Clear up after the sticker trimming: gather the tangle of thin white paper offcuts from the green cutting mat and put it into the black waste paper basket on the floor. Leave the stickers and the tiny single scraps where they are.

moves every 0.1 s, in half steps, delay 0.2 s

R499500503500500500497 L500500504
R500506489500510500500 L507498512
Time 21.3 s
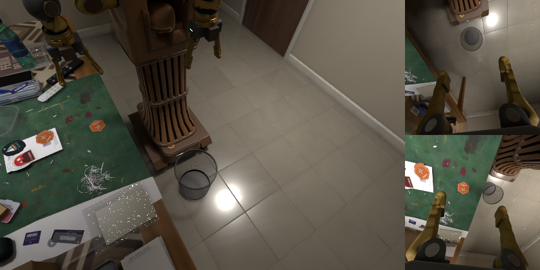C556 R413616378500600501585499553100e437510430 L508604391501600500585499553100e518518463

R503516468500524500500 L522498525
R511532441500542500500 L543498542
R516546417498560501500 L562498556
R520554402498570501500 L573498566
R521560394498576501500e553596383 L578498573
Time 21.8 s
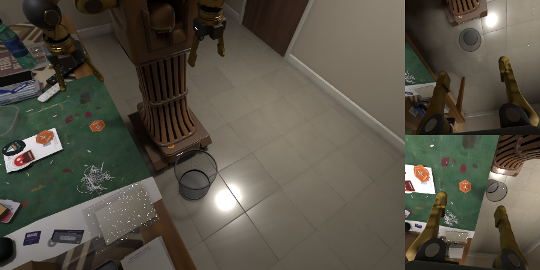C556 R414619372500600502592499540097e438512425 L512604395501600500585499553100e520517465

R522560392498578501500e551604388 L581498576
R523562389497580499500e544612393 L581498576
R523562389497580499500 L580500576
R523562389497580499500 L581500574
R521562390498580501500 L581498574
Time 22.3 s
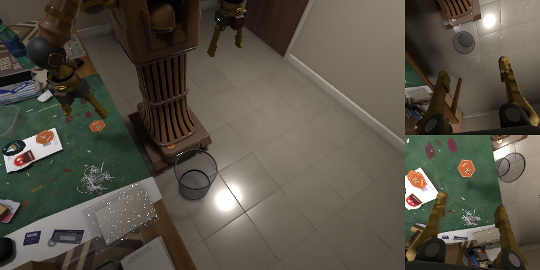C556 R418631350500600502599500488097e446526405 L529604409500600500585500553100e529512478

R521562390498580501500 L581498576e562510536
R521562390496580502500 L581498576e560512537
R522562392496580502500 L580500576e557516536
R521554403496572500500 L571498567e550516528
R516544423497558499500 L557498556
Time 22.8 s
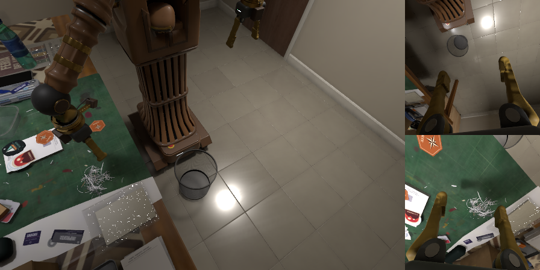C556 R423644327500600502578501437097e449546390 L545604423500600500585500553100e539510491

R510528449497540499500 L539498538
hold
R500504491
hold
hold
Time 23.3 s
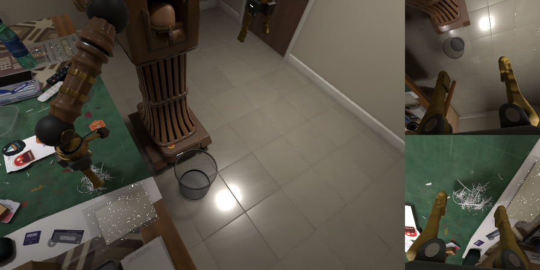C556 R426651314500600501553501415097e446561381 L555604432500600500585500553100e545511501

hold
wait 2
R498496505 L498496505
hold
R498496505
hold
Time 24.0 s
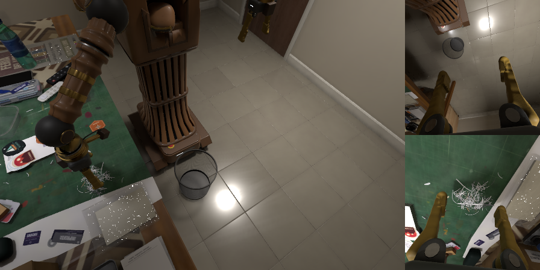C556 R426651314500600500553500415097e446562381 L555604432500600501585499553100e545511501

hold
R490520498500508500500 L497498503
R484540489500514500500
R482554488500516500500
R485552491499512498500
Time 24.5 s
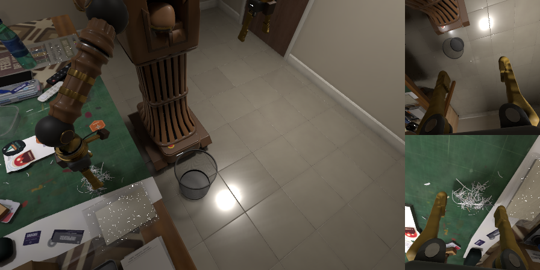C556 R425653314500600500551501414097e446562381 L555604432500600500585500553100e545511501

R491540500
R495530502
R497520503
R497516503
R498510505
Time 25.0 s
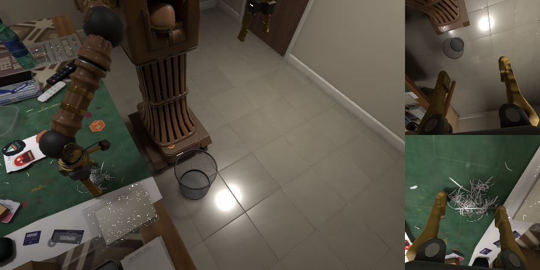C556 R423662312500600501545500411097e443569377 L555604432500600500585500553100e545511501

hold
hold
L499498503
hold
hold
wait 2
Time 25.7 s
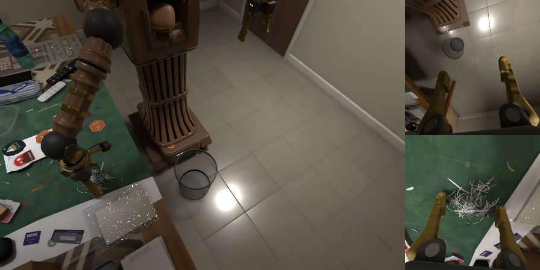C556 R423663312500600500545500411097e442570377 L555604432500600500585499553100e545511501

hold
hold
hold
hold
hold
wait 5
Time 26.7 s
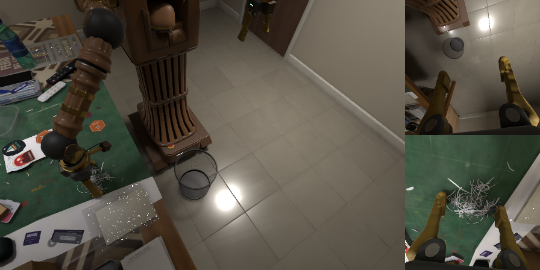C556 R423663312500600500545500411097e442570377 L555604432500600500585499553100e545511501

hold
hold
hold
hold
hold
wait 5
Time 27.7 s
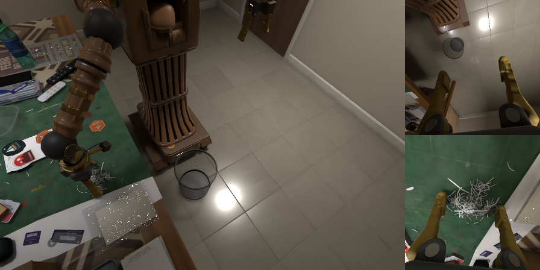C556 R423663312500600500545500411097e442570377 L555604432500600500585499553100e545511501

hold
hold
hold
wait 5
R498502505500500500484
R498500505
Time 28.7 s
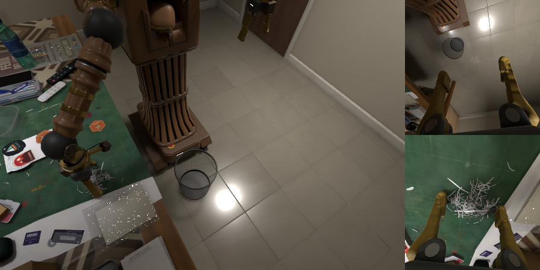C556 R423663312500600500545500411097e442570377 L555604432500600500585499553100e545511501

R498498505500500500490
R497500503500500500490
R499500503500500500490
R499498503500500500490
R500500504500500500490e498536495
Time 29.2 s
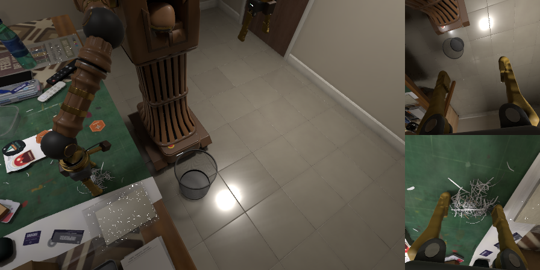C556 R423663312500600500545500411084e442570377 L555604432500600500585499553100e545511501

R498500505500500500490
R498500505500500500490
R498500505500500500490
R498500505501500502490
R498500505501500502490
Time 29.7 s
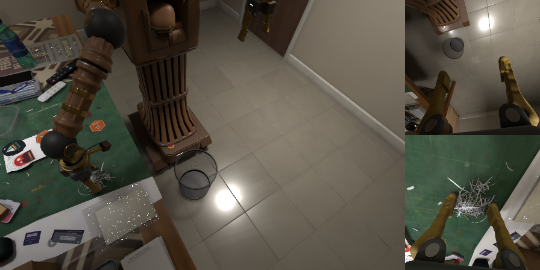C556 R423663311500600500545500411064e443570377 L555604432500600501585499553100e545511501

R498500505502500499490
R498502505502500499500
R498502505502500499490
R499502507500500500490
R499502507500500500495
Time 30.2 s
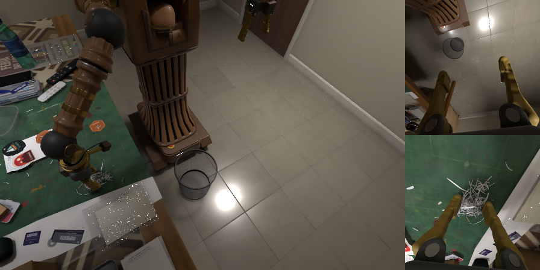C556 R423663311500600500545500411044e443570377 L555604432500600500585499553100e545511501

hold
R498500505500500500490
R498502505502500499490
R500502504500500500492
hold
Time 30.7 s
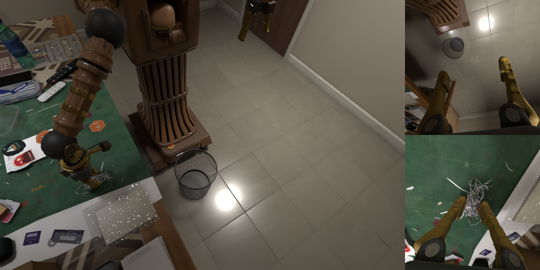C556 R423663311500600500545500411020e443570377 L555604432500600500585499553100e545511501

R500498504500500500504
R498484505
R500470504500494500540
R499468503500460500540
R500472504500422500540
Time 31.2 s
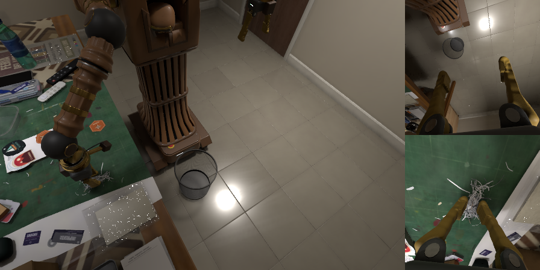C556 R424663312500600500545500411022e443570377 L555604432500600500585499553100e545511501

R498480505500392500540e482508488
R497486503500380500528e482512488
R497490503500374500500
R497494503500372500500
R497500503500372500500
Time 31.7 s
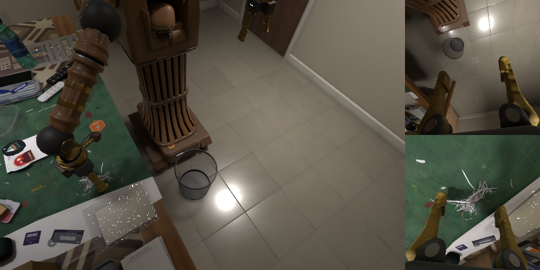C556 R424658311500600500583500444100e442565378 L555604432500600501585499553100e545511501

R499504503500372500500
R499504503500372500500e477524484
R500500504499378498500
R500498504499412498500
R498498505500450500500
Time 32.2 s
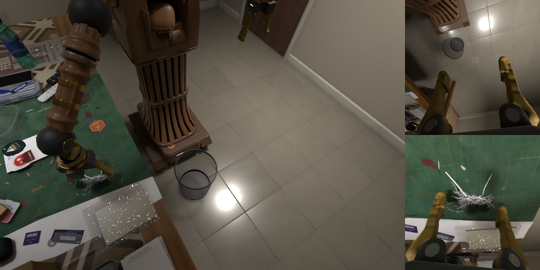C556 R424658311500600501596500530100e437562377 L555604432500600500585499553100e545511501

hold
hold
hold
hold
hold
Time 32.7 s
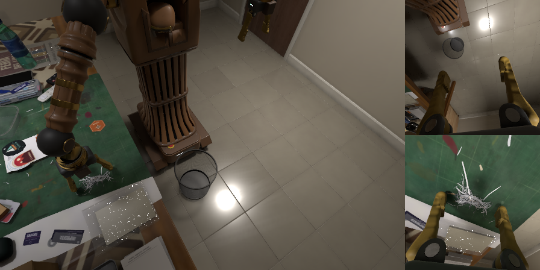C556 R424659311500600501577500564100e435560376 L555604432500600501585499553100e545511501

hold
hold
hold
hold
hold
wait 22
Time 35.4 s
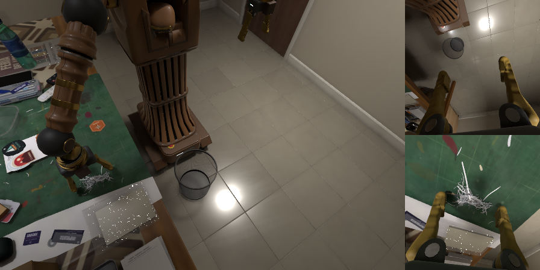C556 R424659311499600501577500564100e435560376 L555604432500600501585499553100e545511501

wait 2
R499500503499502498500
R498514501499514498500
R497530499499528498500
R497532499500526500500
R498524501500518500486
R496510502
R495500502498502501475
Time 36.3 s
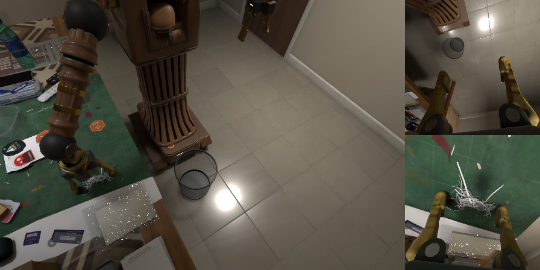C556 R423663311500600501584500554099e435564375 L555604432500600501585499553100e545511501

R493500503500500500500
R490500502500500500490
R487500501500500500490
R487500501500500500490
R490500502500500500490
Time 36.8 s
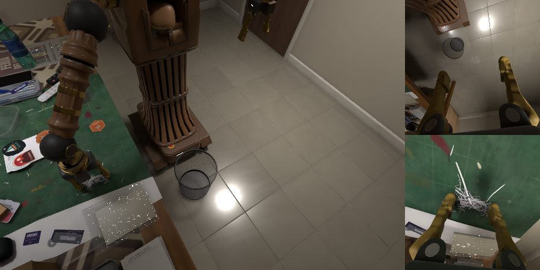C556 R423663310500600500585500553065e435565375 L555604432500600500585500553100e545511501

R490500502500500500490
R490502502500500500490
R490502502500500500490
R490502502500500500490
R490504502500500500490
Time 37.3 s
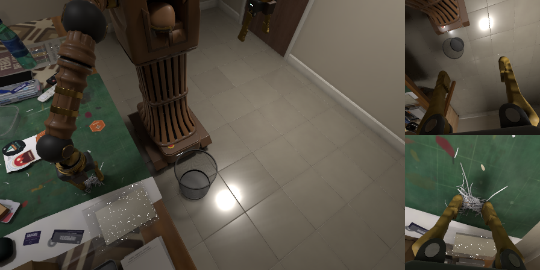C556 R421663310500600500585500553039e434565374 L555604432500600500585499553100e545511501

R492502501500500500490
R495498502500500500490
R497484503
R498468505500506500540
R497462503500542500540
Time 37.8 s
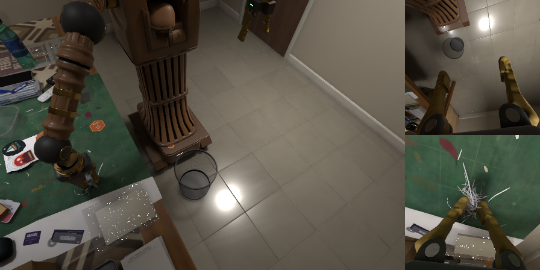C556 R420663309500600501585500553019e433565374 L555604432500600500585499553100e545511501

R495466504500584500540e513526501
R493478505500616500540e519540498
R493486505500630500540e520544500
R493494505498634501530e515548494
R493500505498636501500e513550494
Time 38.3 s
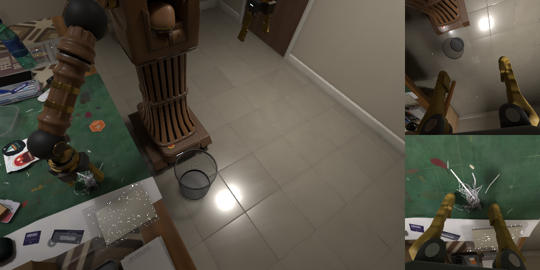C556 R420658309500600501599500510078e435563375 L555604432500600501585499553100e545511501

R493504505498638501500e510552493
R493504505499630498500e507550495
R496500506499594498500
R498498505499554498500
R498498505500522500500
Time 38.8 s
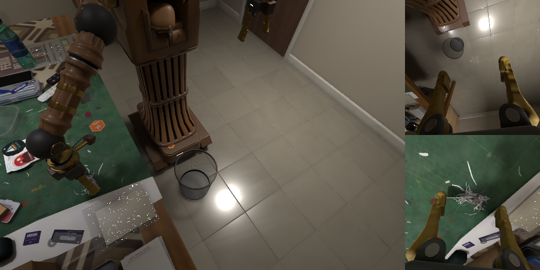C556 R419658309500600500568500426100e439567376 L555604432500600501585499553100e545511501

hold
R499498503
hold
hold
hold
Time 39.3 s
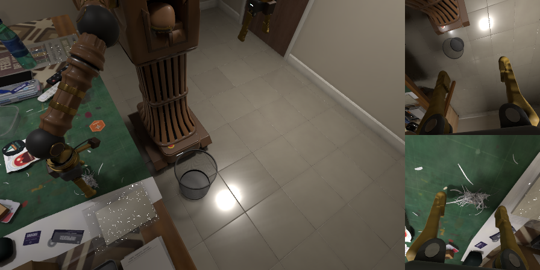C556 R419658309500600500556501417100e440568376 L555604432500600501585499553100e545511501

hold
hold
hold
hold
hold
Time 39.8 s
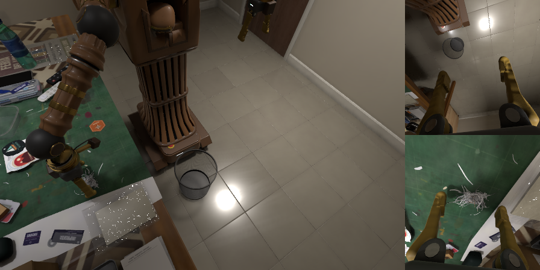C556 R419658309500600500556501417100e440568376 L555604432500600501585499553100e545511501

hold
hold
hold
hold
hold
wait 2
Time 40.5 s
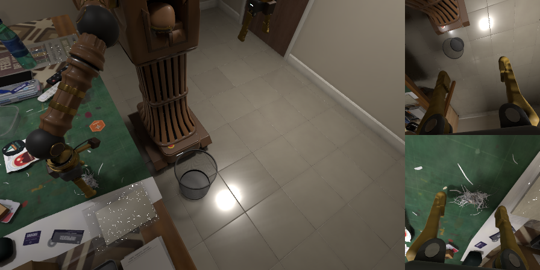C556 R419658309500600500556501417100e440568376 L555604432500600501585499553100e545511501

hold
hold
hold
hold
hold
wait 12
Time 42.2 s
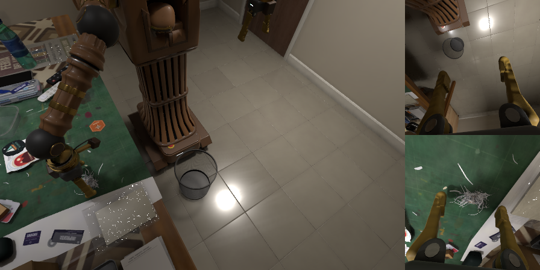C556 R419658309500600500556501417100e440568376 L555604432500600501585499553100e545511501

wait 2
R501502502500504500490
R504508500500508500500
R504520500500512500500
R503528501499512498500
R502528504
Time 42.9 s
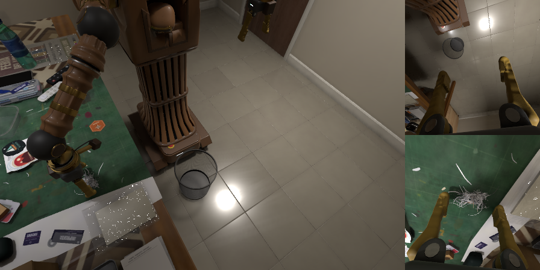C556 R419659309500600501554501416090e440569376 L555604432500600500585499553100e545511501

R500520504499504498485
R497510508
R496500511498500501481
R495500513
R493500514500500500479
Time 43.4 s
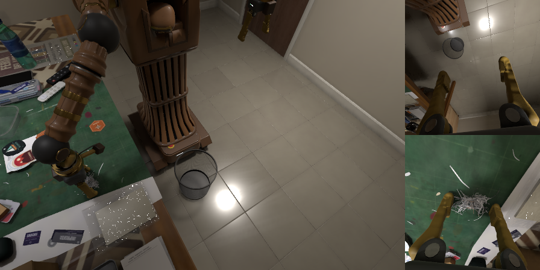C556 R420663309500600500550500413072e439572375 L555604432500600500585500553100e545511501

R493500514
R492500512500500500490
R494500511500500500490
R494502511500500500490
R495502513499500498490
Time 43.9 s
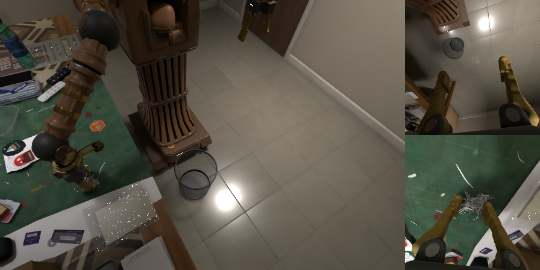C556 R419663311500600501550501413038e440571376 L555604432500600501585499553100e545511501

R495502513499500498490
R496500511497500499490
R497496508
R498482505500500500509
R498468505500494500540
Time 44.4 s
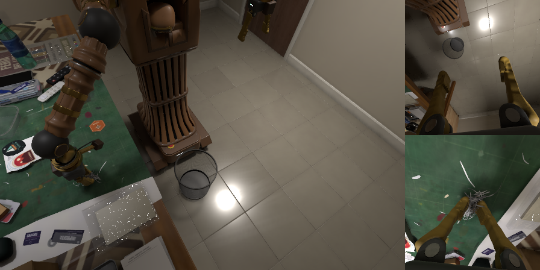C556 R418663312500600500550500413015e440570376 L555604432500600501585499553100e545511501

R500464504500462500540
R501470506500424500540e491502495
R502478505500396500540e489504494
R501484506500382500530e485506491
R503490507499378498500e483506490
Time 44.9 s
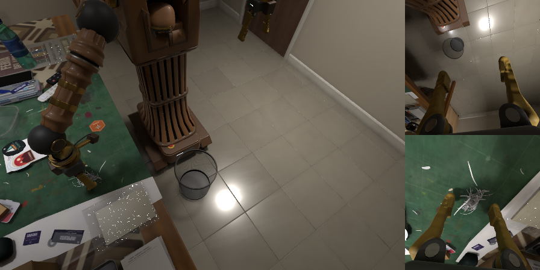C556 R418658313500600500569500428077e440566377 L555604432500600500585499553100e545511501

R502496510499376498500
R503500507500374500500
R503504507500374500500
R502504505500376500500
R501502508500382500500e479516487
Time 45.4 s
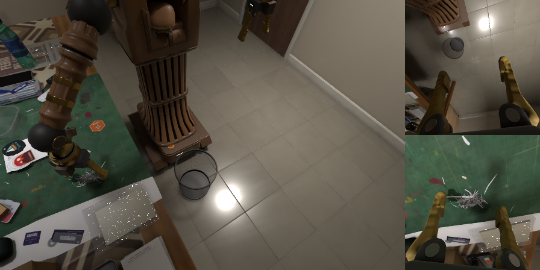C556 R419657313500600500600500505100e438561377 L555604432500600500585499553100e545511501

R501498506499414498500e489522490
hold
hold
R500498504500494500500
hold
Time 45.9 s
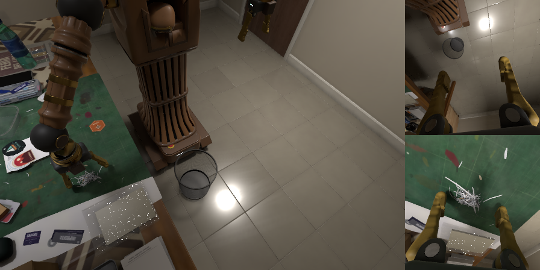C556 R420658314500600500578500563100e434558376 L555604432500600501585499553100e545511501

hold
hold
R494504507
R491510510
R490522513
R491530510
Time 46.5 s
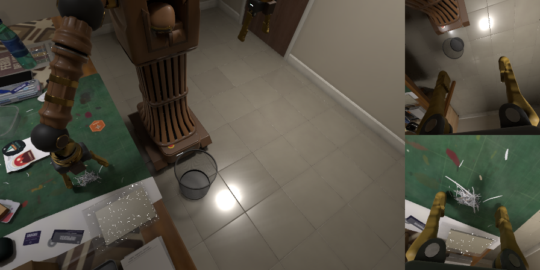C556 R420658314500600500577500564100e434558376 L555604432500600501585499553100e545511501

R495530509
R495522504498500501482
R496510502498504501500
R497502499500508500466
R498502495500514500500
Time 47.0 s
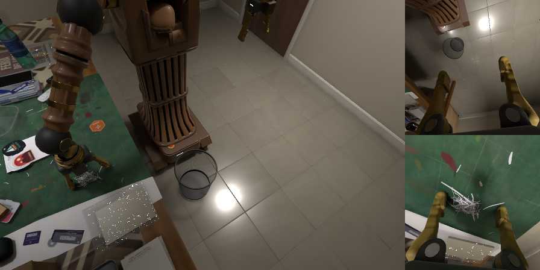C556 R419663315500600500577500564098e433560375 L555604432500600501585499553100e545511501

R496504491500518500477
R498504490500520500500
R499504492500518500477
R500504496500512500500
hold
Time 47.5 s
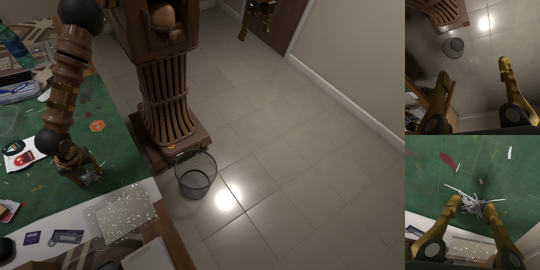C556 R419663314500600500582500557047e433562375 L555604432500600500585500553100e545511501

R498504501499504498497
R498502501497502499490
R499502503499502498505
R500502504500500500509
hold
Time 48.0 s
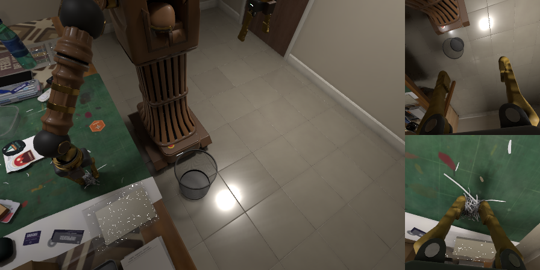C556 R419663313500600500585500553024e433562375 L555604432500600500585499553100e545511501

hold
hold
hold
hold
hold
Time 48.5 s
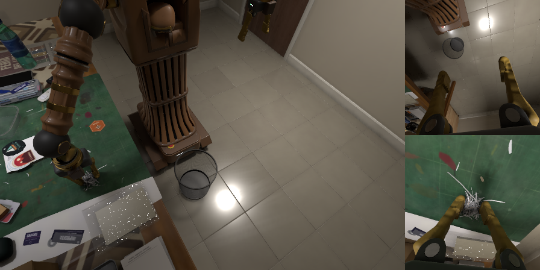C556 R419663313500600500585500553032e433562375 L555604432500600500585499553100e545511501

hold
hold
hold
hold
hold
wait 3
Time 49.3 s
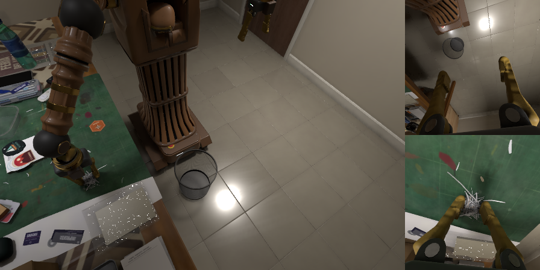C556 R419663313500600500585500553032e433562375 L555604432500600500585499553100e545511501

hold
hold
hold
hold
hold
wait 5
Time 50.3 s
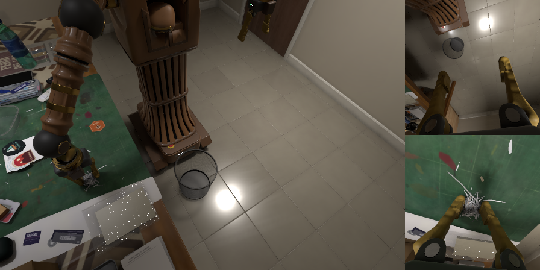C556 R419663313500600500585500553032e433562375 L555604432500600500585499553100e545511501

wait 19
R502502505500500500490
R502504505
R500504504
R497502503500500500497
hold
hold
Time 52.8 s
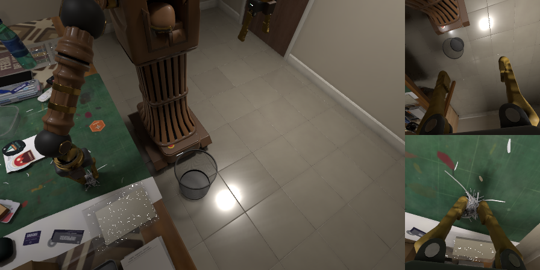C556 R419663313500600500585500553022e434562375 L555604432500600500585500553100e545511501

R496502502500500500490
R496504502500500500490
hold
R497502503
R497502503499500498495
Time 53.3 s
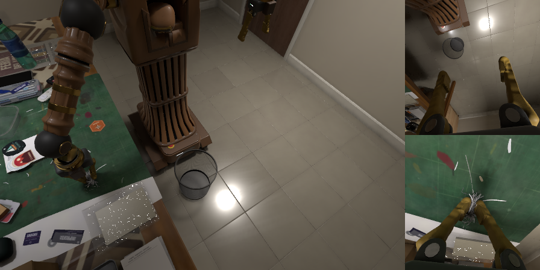C556 R419663313500600501585500553009e434563375 L555604432500600500585499553100e545511501

R497504503499500498495
hold
hold
hold
hold
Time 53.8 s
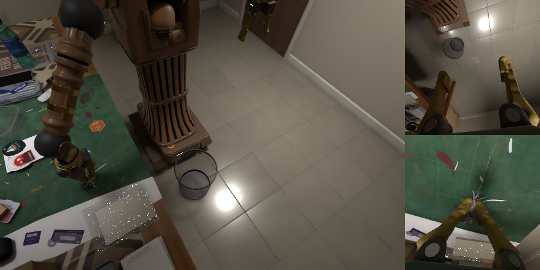C556 R419664313500600500585500553002e433563375 L555604432500600500585500553100e545511501

R497498503
R497492503
R497482503
R497470503
R500458504
R500452504
R499450503
R497452503
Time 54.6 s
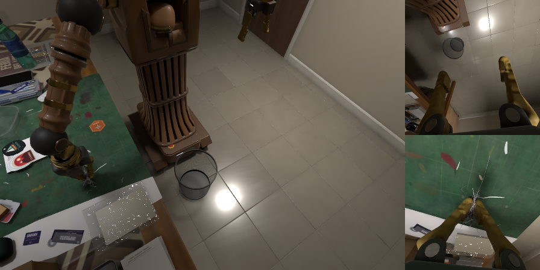C556 R419659313500600500585499553002e433560375 L555604432500600501585499553100e545511501

R497464503
hold
hold
hold
hold
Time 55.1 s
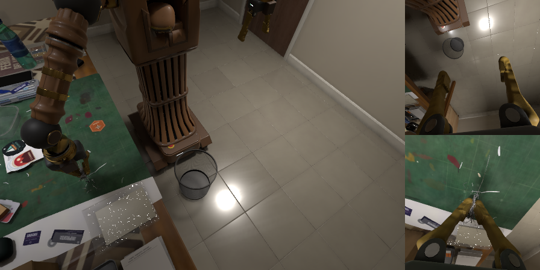C556 R419652313500600500585500553002e433555377 L555604432500600501585499553100e545511501

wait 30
Re484520488
Re462510484
Re444504481
Re434506479
Re432510480
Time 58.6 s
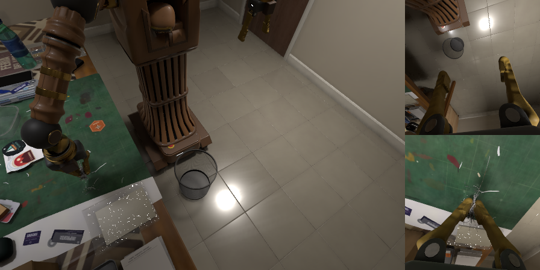C556 R419652313500600500585500553002e431553377 L555604432500600501585500553100e545511501

R499496503e435516481
Re436522480
Re435526483
Re439532481
Re440538483
